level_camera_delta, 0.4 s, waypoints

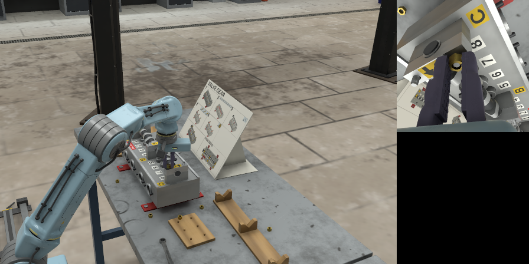R -95 739 1282, -1 100 0, -99 -1 -10, 12. Base. Camera 922, 1 43 90, 100 -1 0

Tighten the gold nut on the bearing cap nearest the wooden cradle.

R502501505499596500488 B500500500
